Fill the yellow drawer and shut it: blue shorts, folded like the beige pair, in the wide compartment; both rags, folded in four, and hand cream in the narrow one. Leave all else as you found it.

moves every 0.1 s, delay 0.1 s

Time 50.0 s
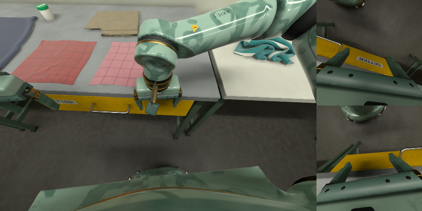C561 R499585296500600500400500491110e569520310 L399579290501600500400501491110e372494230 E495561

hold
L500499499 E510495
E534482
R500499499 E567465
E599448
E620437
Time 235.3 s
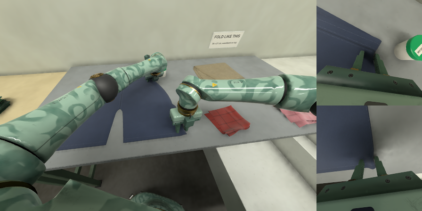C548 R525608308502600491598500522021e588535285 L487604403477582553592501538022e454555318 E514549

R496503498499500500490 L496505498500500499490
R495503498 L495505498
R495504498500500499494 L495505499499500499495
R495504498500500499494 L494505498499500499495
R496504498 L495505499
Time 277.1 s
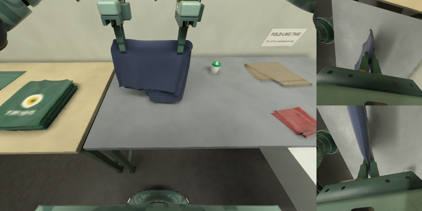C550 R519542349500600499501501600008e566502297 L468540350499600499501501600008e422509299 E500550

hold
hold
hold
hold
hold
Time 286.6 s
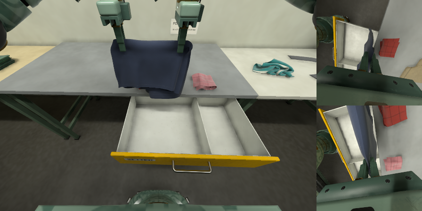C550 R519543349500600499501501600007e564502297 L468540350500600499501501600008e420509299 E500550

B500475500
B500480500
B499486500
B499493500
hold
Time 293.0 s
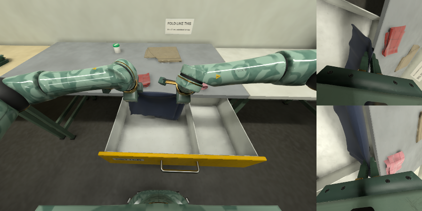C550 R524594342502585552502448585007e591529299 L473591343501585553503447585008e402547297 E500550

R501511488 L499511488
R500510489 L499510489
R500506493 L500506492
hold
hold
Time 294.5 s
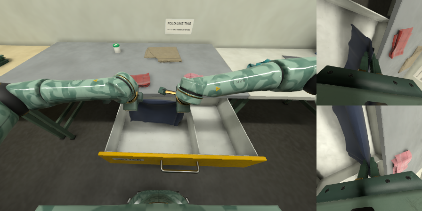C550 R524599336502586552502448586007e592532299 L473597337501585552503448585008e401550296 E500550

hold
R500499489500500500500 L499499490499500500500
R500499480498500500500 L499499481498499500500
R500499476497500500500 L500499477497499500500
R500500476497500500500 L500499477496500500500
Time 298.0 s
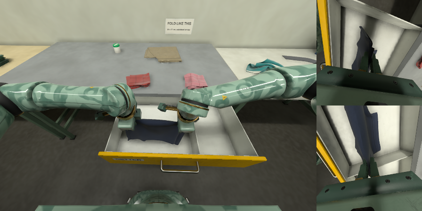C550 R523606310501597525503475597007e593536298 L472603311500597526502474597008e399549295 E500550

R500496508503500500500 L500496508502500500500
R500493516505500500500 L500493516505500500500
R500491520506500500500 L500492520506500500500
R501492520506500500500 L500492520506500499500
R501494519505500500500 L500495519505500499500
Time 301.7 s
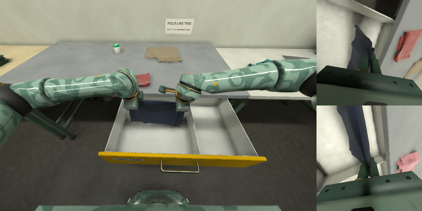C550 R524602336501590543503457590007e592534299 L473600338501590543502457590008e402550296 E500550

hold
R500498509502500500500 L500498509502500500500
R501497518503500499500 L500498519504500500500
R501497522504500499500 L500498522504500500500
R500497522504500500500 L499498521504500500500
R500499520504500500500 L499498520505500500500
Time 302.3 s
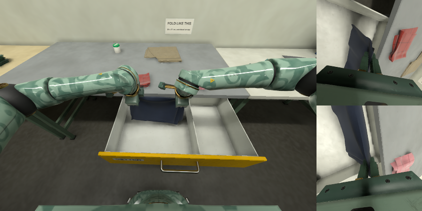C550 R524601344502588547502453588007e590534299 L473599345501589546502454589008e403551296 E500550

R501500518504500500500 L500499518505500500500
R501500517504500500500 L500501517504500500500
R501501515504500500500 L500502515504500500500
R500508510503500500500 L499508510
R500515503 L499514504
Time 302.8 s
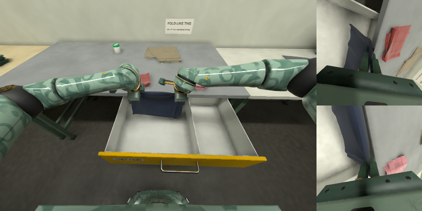C550 R524602353502586552502448586007e588536300 L473600355502585552502448585008e405553297 E500550

R500514496 L499515496
R500511490 L499512489
R500510486 L499509487
R500509485 L499508486
R501507484 L500507484
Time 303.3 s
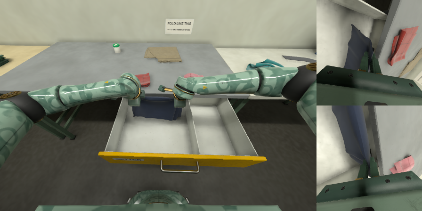C550 R524610350502585552502448585007e588540300 L473607351502585553502447585008e405557296 E500550

R500505482 L500505482
R500504481 L499504480
R500504480 L499504480
R500504480 L499504481
R500504481 L499504481
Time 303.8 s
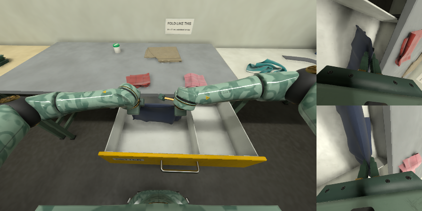C550 R524613340502585552502448585007e590541300 L473610341502585553502447585008e402560294 E500550

R500504481e498494501 L500504481
R500504481e497493502 L500504481
R500504480 L499504480
R500505480 L499504480
R499504481e492493503 L500504481
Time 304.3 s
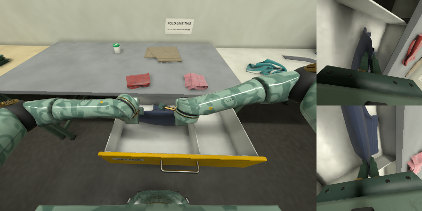C550 R524615329501585552502448585007e589540300 L472613331502585552502448585008e400562292 E500550

R499504482e489487504 L500504482
R500502488e491489503 L499502489
Re497496501
L500499499
hold
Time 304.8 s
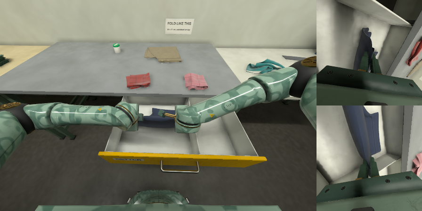C550 R524617323502585552502448585007e586536301 L472615325502585552502448585008e399563291 E500550

hold
hold
hold
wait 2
R500505494499500500500 L500505494499500501500
R500511489498500500500e495502502 L500511488498500501500
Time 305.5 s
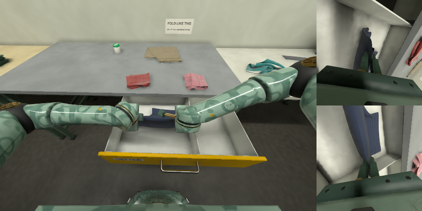C550 R524617324502585552502448585007e586536301 L472614325502585552502448585008e399563291 E500550

R500513486498500500500e493502502 L500513486497500500500
R499512486497500500500e493503502 L499512486497500500500
R500512486497500500500e493503502 L499512485497500500500
R500513487497500500500e494504502 L500513486497500501500
R500515487494500500500e498507500 L500515487494500501500
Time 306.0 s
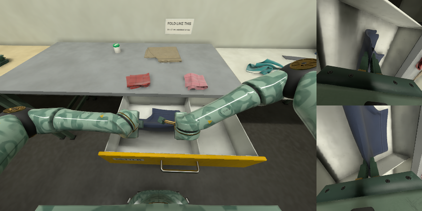C550 R523624317501588548502452588007e583538302 L472621318501588548503452588008e399567289 E500550

R500516487491500500500 L500517487491500500500
R500517488490500500500 L500517487490500500500
R499517489490500501500 L500517488489500500500
R499515491490500501500 L500515491490500500500
R500513494491500501500 L500513493492500500500
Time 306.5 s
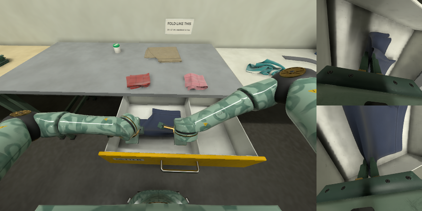C550 R523633311501594534503466594007e583544302 L472631312500594533503467594008e400570288 E500550

R500512495492500500500 L500512495492500500500
R500511496493500500500 L499511496492500500500
R500507497495500501500 L500507497
hold
L500499499
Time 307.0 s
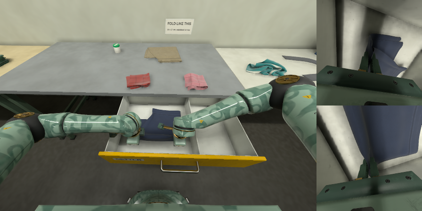C550 R523640308500598521503479598007e584548301 L472637309500598520503480598008e401572288 E500550

hold
hold
hold
R500503497497500499500 L499503497497500500500
R500507494495500499500 L499507495494500499500
R500509493494500500500 L499509494493500499500
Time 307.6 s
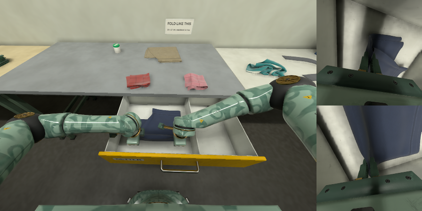C550 R523640308501598519503481598007e584549301 L472638309500598519503481598008e401572288 E500550

R500509493493500500500 L499509493493500500500
R500511493492500500500 L500511493492500500500
R500513494492500500500 L500513494492500500500
R500508497495500501500 L499509496495500500500
R500502499
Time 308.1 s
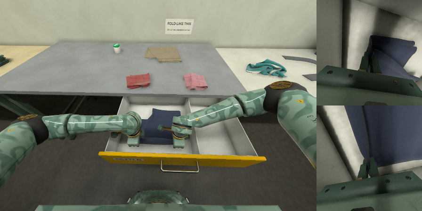C550 R523646304501600506503494600007e584553300 L472644306500600505503495600007e402574287 E500550

L500499500
L500499500
R500500500500500499540 L500499500500500500540
R500499499500500499540 L500499500500500501540
R500498499499500500540 L501498500500500501540
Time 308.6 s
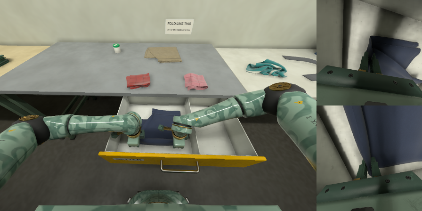C550 R523647304501600504503496600027e584554300 L472645306501600504503496600007e402574287 E500550

R500496500499500500538 L501496499500500500540
R500495500500500500500 L500495499500500500540
R500494499 L500494500500500500540
R500493500 L500493500500500500540
R500490500 L500490500500500500537
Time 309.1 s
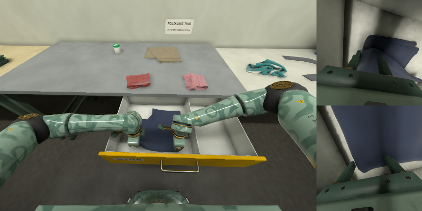C550 R523645304501600504503496600085e584552300 L472643306500600504503496600047e402573288 E500550

R500488499 L500488500
R500487499 L501487499
R500487499 L501486499
R500484500 L500484501
R500481501 L500481501
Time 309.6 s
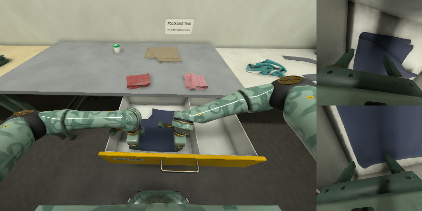C550 R523639304501600504503496600085e585548301 L472636306500600504503496600084e402570289 E500550

R500480501 L500480501
R500480500 L500480501
R500480500 L500479501
R500480501 L500479501
R500480501 L501480501
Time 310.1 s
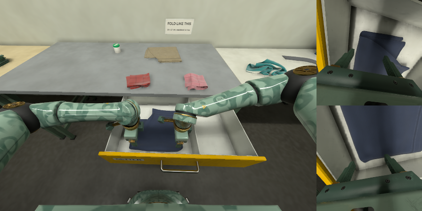C550 R523628305501600504503496600085e587541301 L472626306500600504503496600084e401563292 E500550

R500481501 L501481501
R500488500 L500488500
L500496500
hold
hold
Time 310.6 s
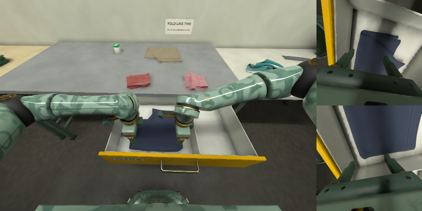C550 R523621305501600504503496600085e588536300 L472619307500600504503496600084e400558294 E500550

R500483504500504501497 L500482505501504501500
R500465509501508501495 L500465510502508502500
R501459511501510501500 L500459511503509503500
R502462512501511501500 L499461512503510503500
R508471516501512501500 L492470513503512504500
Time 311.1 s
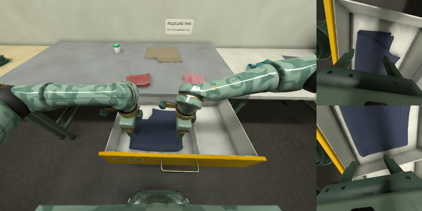C550 R523609308500600505513495599080e591530299 L472607310497600507512493599084e401550296 E500550

R514480521501514502496e512488492 L485481514504513505500
R517485523501515502500 L481486514504513505500
R518485524501515502500 L481486513504514505500
R518485524502515501500 L481486514505514505500
R518485524502516501497 L482486514505514505500
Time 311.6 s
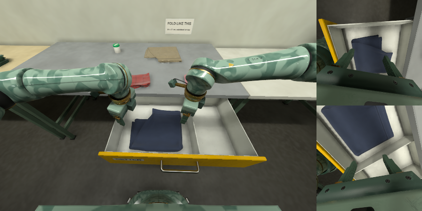C550 R530598320498600507538495592076e598524294 L464595317492598515537489592084e397542295 E500550

R517485523501516502500 L481487513505514505500
R517485523501515502500 L481486513504514504500e488502491
R518485523502515502500 L482486514504514505500
R517486523502515501497 L482487514505513505500
R518486523502515501500 L482486514505513505500
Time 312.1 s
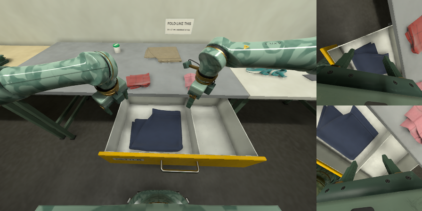C550 R540590333497599510564494577073e603522291 L454588325489596526561486578084e391541290 E500550

R517486524502515502500 L482486513505514505500
R518491527502515502500 L483489514505514505500
R519498529501515501497 L485492514504514505500
R519502531501516501500 L486494514504514505500
R518502531502516502500 L486494514505514504500
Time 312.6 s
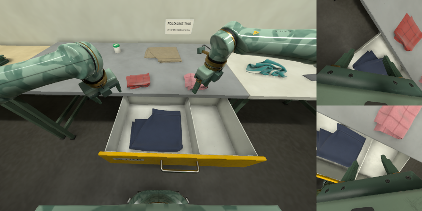C550 R550585347497599513583495555067e603522291 L445582333489592537581486557084e385543285 E500550

R518502530502515502500 L487494514505514504500
R519501530502515502497 L487493514505513505500
R519502531502515501500 L487493514505513505500
R519502531502515501500 L487493514505514505500
R518502531502515502500 L487493514505514504500
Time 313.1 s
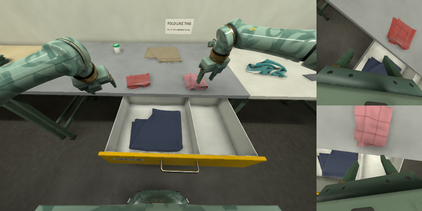C550 R560586364498599516596497528064e599525294 L438578341492588547594490533084e380546280 E500550

R518501531502515502500 L487493513504514504500
R519501531502515501500 L487493513504514505500
R517502529502514501497 L487494513505513505500
R510501518502509501500 L492496508503508503500
hold
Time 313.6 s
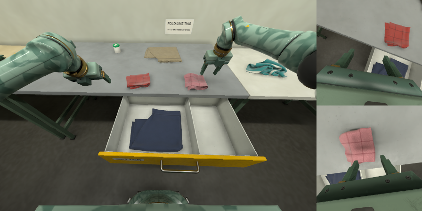C550 R571587381500598518600500500061e587529300 L431575349498583556600497507084e377548275 E500550

hold
hold
R500500500
hold
hold
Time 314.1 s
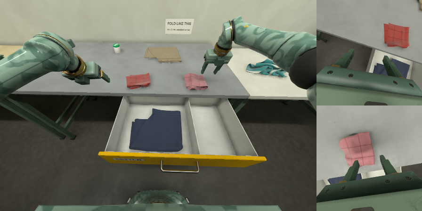C550 R572587382500598520600500498061e586530301 L431575350499583556600498505084e376548275 E500550

hold
hold
R502511504501500502500
R504523510502500504500
R505529512502501504500
R505527511502501504500
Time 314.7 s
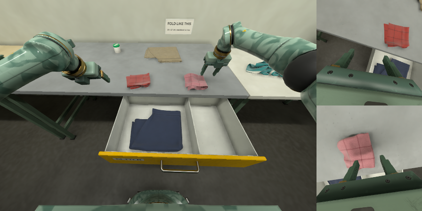C550 R572592385498598521600503498061e585534302 L431575350499583556600498505084e376548275 E500550

R503521507502500503500
R501516502
R500513500
R500512500
R500507500
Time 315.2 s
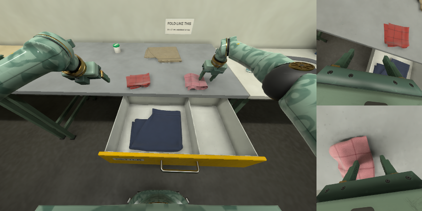C550 R574604388494597523600507497061e580541303 L431574350499583556600498505084e376548275 E500550

hold
hold
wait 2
R500500499
hold
R501501499
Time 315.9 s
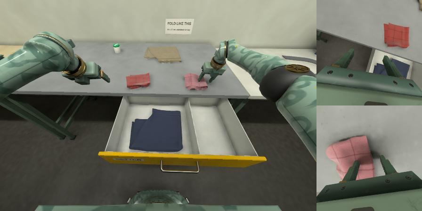C550 R574606388494597523600507497061e579543303 L431575350499583556600498505084e376548275 E500550

hold
R500501500
R500501500
R500502499
hold
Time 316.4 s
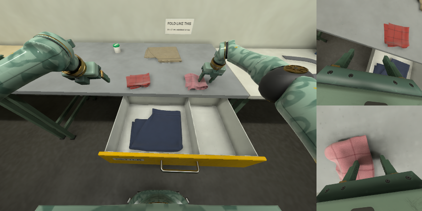C550 R574606388494597523600507497061e579543303 L431575350499583556600498505084e376548275 E500550

R500501500
R500501500
R499501499
hold
hold
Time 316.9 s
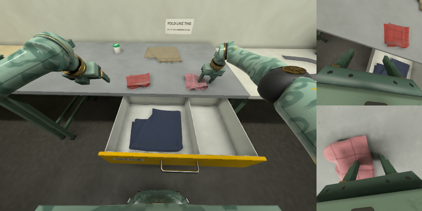C550 R574607388494597523600507497061e579544303 L431575350499583556600498505084e376548275 E500550

hold
hold
R500500500
R500501500
R500502499
hold
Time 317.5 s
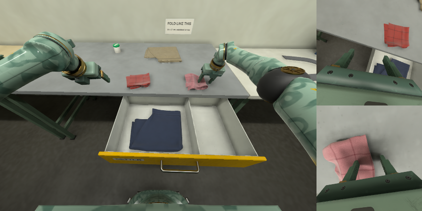C550 R574608388494597523600507497061e578544303 L431575350499583556600498505084e376548275 E500550

R500502499
hold
R500501499
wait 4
R499501499500500500490
R497501499
R496501500500500500490
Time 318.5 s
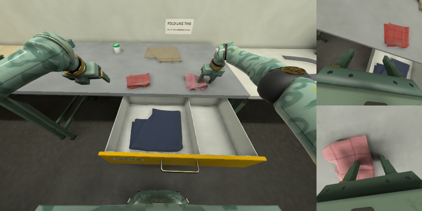C550 R574608388494597523600506497052e579544303 L431575350499583556600498505084e376548275 E500550

R495501500
R495500500500500501489
R494500499
R495500499500500500490
R496501500
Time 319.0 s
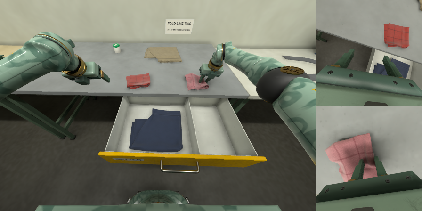C550 R571608388494597523600507497031e578544303 L431575350499583556600498505084e376548275 E500550

R495501500500500500490
R495501499
R496501500500500500494
R496501500500500500494
R496501500500500500495
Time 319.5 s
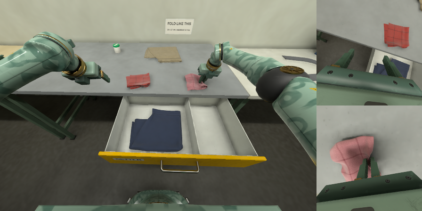C550 R569608388494597523600507497010e577544304 L431574350499583556600498505084e376548275 E500550

R498501499500500500495
R499502499500500500495
hold
hold
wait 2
R500497499499500500500
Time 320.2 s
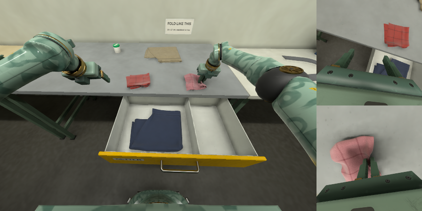C550 R568608388494597524600507497009e577544304 L431575350499583556600498505084e376548275 E500550

R499492499
R499488500
R499488500
R499487499
R499487499
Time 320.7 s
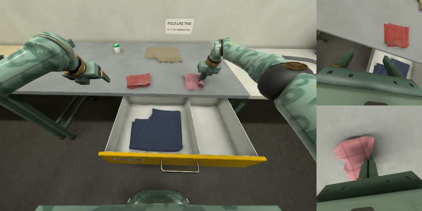C550 R567603388494597523600507497004e577541304 L431574350499583556600498505084e376548275 E500550

R498481497500500499490
R497476495499500498500
R497474493499500498500
R497474493500500498500
R497474494500500498500
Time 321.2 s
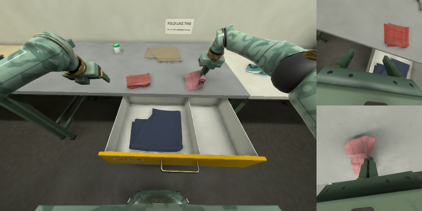C550 R566592386497597522600504497003e581535303 L431575350499583556600498505084e376548275 E500550

R496474493500500498500
R496474493500500497500
R497475494
R498484496499500499500
hold
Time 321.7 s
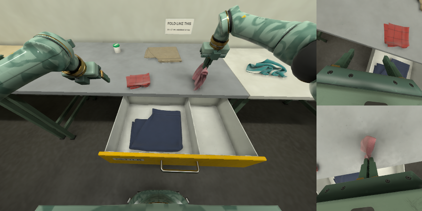C550 R564579383500597523600500497003e584526301 L431575350499583556600498505084e376548275 E500550

hold
hold
hold
hold
hold
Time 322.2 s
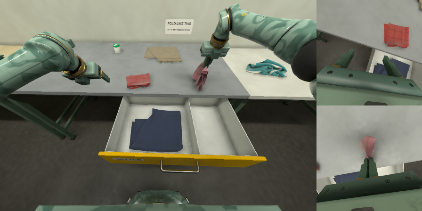C550 R564578383501598522600500497003e583525301 L431575350499583556600498505084e376548275 E500550

hold
hold
hold
hold
hold
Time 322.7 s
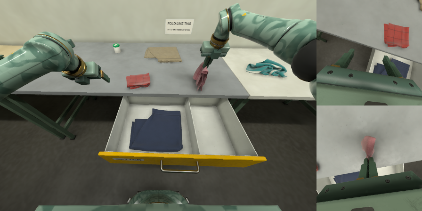C550 R564578383501598522600500497003e583525301 L431575350499583556600498505084e376548275 E500550

hold
hold
hold
hold
hold
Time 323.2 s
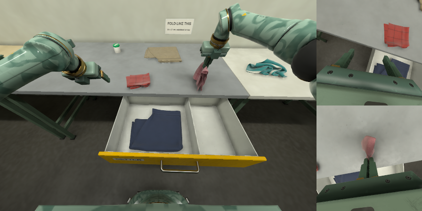C550 R564578383501598522600500497003e583525301 L431575350499583556600498505084e376548275 E500550

hold
hold
hold
hold
hold
